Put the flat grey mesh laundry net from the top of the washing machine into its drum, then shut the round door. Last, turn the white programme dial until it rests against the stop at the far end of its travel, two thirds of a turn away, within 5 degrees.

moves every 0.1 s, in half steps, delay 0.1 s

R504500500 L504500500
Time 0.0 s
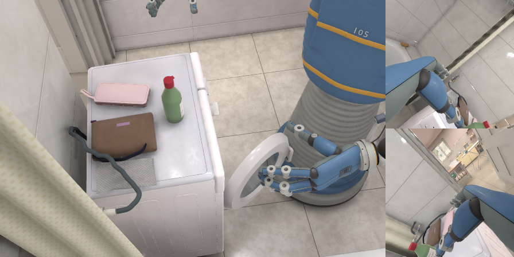C556 R463752568478529407404507526154t526483696i537667699m507668700r478668694e510642581 L547749396417516553553498584154t526517696i537333699m507332700r478331694e670654416

Ri499500500m500497500
Ri496500500m500469498r500484502
R502498501i493500499m501431477r500434490
Ri492500499m503416440r502407454 L502500501
Ri494501499m503441434r504424417
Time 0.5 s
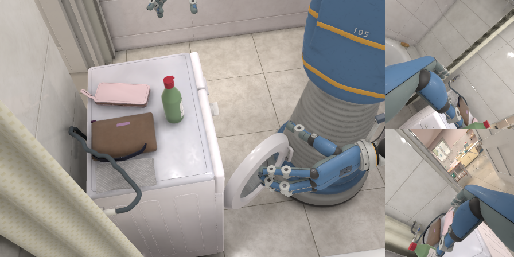C556 R463752568478529407404507525130t526483696i531666698m508610685r478618690e510642581 L547749395417516553553498584154t526517696i537333699m507332700r478331694e670654416

Rm502476455r504467429
Ri499500500
R504500500m501499490r500500490 L504500500
Rt500501500i500499500m501500493
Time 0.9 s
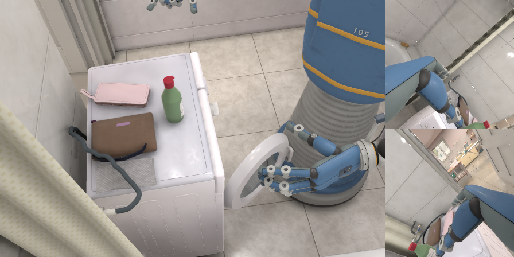C556 R463751568478529407404507526110t526482696i527667697m510570625r482564608e510642581 L547749396417516553553498585154t526517696i537333699m507332700r478331694e670654416

R503498495501498503500t500509502i500491503
R499496486502496504500t500514502i500486502
R491492467508490507500t500513501i499483501
R483488446514484513500i499489499
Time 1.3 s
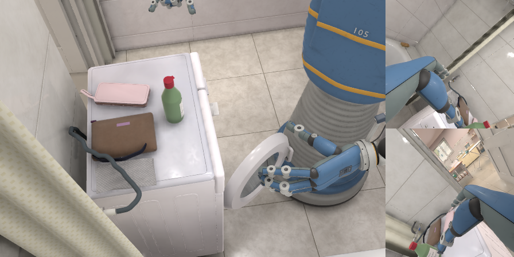C556 R463751565479530407403505523091t526494698i527651700m511570620r481564607e511641579 L547749396417516553553498585154t526517696i537333699m507332700r478331694e670654416

R475484423518478517500t500504500i500489500
R469480406523474520500i500487500
R468476396524472523500t500504498i500487500
R467476393525472524500t500510500i500488500e536486403
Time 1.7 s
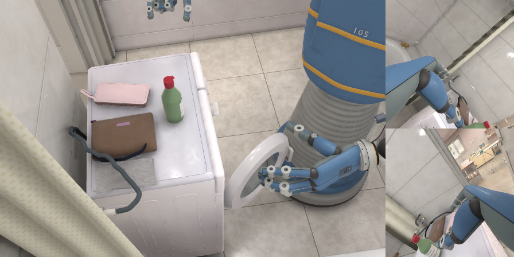C556 R458749552488538408401494510079t527499698i526637700m511570620r481564607e513639572 L547749395417516553553498585154t526517696i537333699m507332700r478331694e670654416

R468476391525472524500t500512500i500487500e536490403
R467476390525472524500t500512500i500488500e539494402
R467476390524472526500t500511500i500488500e539496409
R467476390524472526500t500511500i500495500e539502409
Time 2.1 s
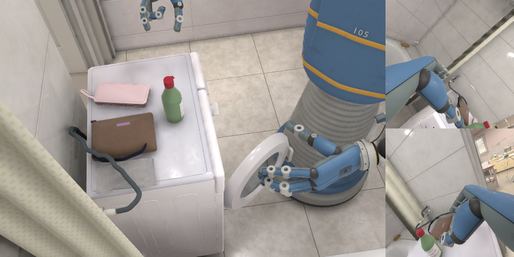C556 R452745531500552415403478487054t527515698i526620700m511570620r481564607e521637552 L547749395417516553553498585154t526517696i537333699m507332700r478331694e670654416

R468476389524472526500t500511500i500495500
R468476389524472526500t500511500
R469476390524472526500t500511500
R469476390524472526500t500503500i500496500m500500499r500500499
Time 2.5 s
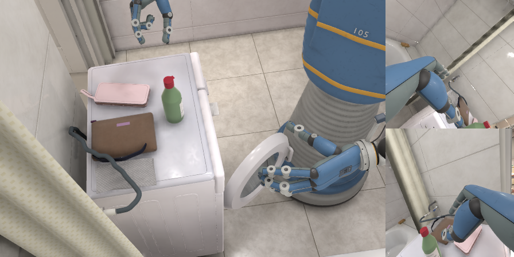C556 R447743514506564423410469468040t527527698i527616700m511570620r481564607e526637541 L547749395417516553553498585154t526517696i537333699m507332700r478331694e670654416

R469476390524472526500t501513498i502485498m500500496r500501496e536520422
R470476388524472526500t500506499i500496499m499500500r500500499e535524423
R470478388524474526500t499502500i499505500r500500501e532528426
R473480387523474527500e529530434
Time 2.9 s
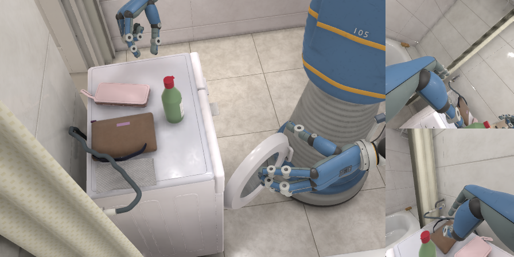C556 R440739493510577437425464444027t527537697i527611699m510570619r481564605e533641525 L547749395417516553553498585154t526517696i537333699m507332700r478331694e670654416

R479490388523474527500t500497501i499505501e526536436
R488500389523472527500e522540439
R496514391522472526500e520546438
R504526394522472526500
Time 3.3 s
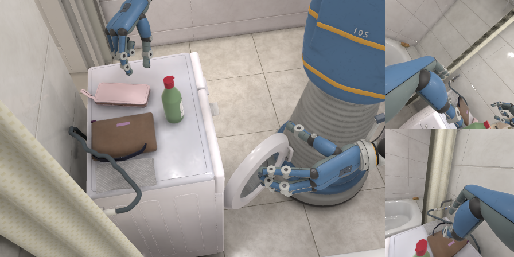C556 R437740474508587452443464426033t526534698i527616700m510570619r481565606e537648515 L547749395417516553553498585154t526517696i537333699m507332700r478331694e670654416

R510536395522472526500
R513540394522472526500
R515542395523472525500
R515540395523472525500
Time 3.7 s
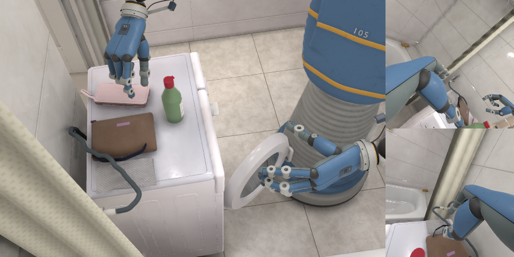C556 R437746458503593464460468414033t526534698i527616700m510570619r481565606e540654507 L547749395417516553553498585154t526517696i537333699m507332700r478331694e670654416

R514540397523472527500
R514542397523472527500
R514542397522470526500
R514542397522470526500
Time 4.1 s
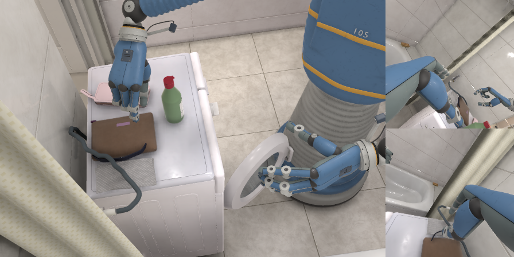C556 R439755438494598481484480403033t526534698i527616700m510570619r481565606e544666497 L547749395417516553553498585154t526517696i537333699m507332700r478331694e670654416

R513544399520472525500
R514548404520474525500
R511554421517476522500
R508560438512480519500
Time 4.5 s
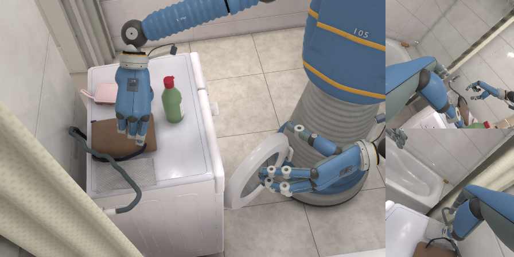C556 R440763422483598493502493400033t526534698i527616700m510570619r481565606e544678491 L547749395417516553553498585154t526517696i537333699m507332700r478331694e670654416

R502570462508486514500
R497578482504490509500
R493584496500494507500
R492586502501496505500i501500500
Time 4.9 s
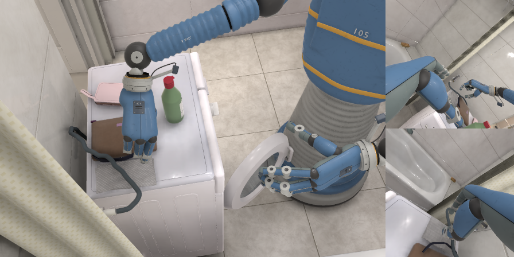C556 R440776416477597497510499401033t526534698i527616700m510570619r481565606e542687489 L548749395417516553553498585154t526517696i537333699m507332700r478331694e670654416

R494582503501496505500
R496574502501496505500i499500500
R498558503i499500500
R499540502501498503500
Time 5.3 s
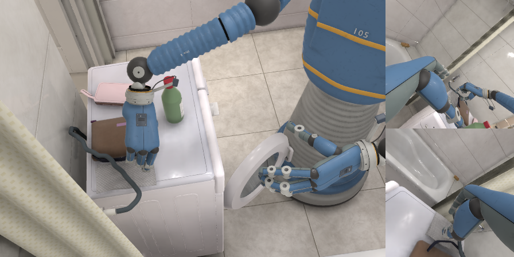C556 R439789416475597498513501401033t526534698i527616700m510570619r481565606e540694489 L547749395417516553553498585154t526517696i537333699m507332700r478331694e670654416

R499522502
hold
hold
R502500504
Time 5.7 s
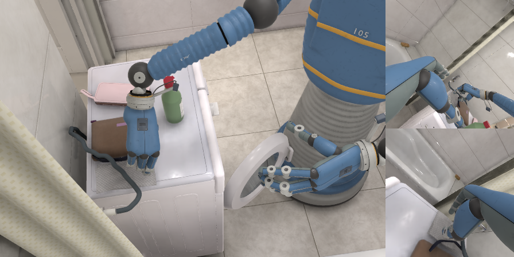C556 R438792416474597498513502401033t526534698i527616700m510570619r481565606e540696489 L547749395417516553553498585154t526517696i537333699m507332700r478331694e670654416

hold
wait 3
R505498503
hold
R505498503
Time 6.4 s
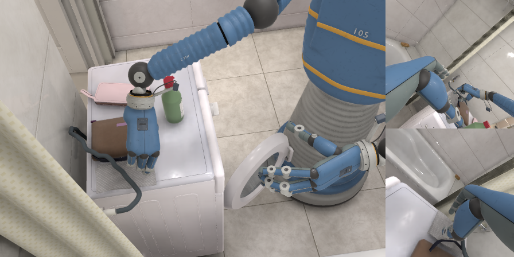C556 R438792417474597498513501401033t526534698i527616700m510570619r481565606e540696488 L547749395417516553553498584154t526517696i537333699m507332700r478331694e670654416

hold
hold
R502506501
R500516500
R497534501
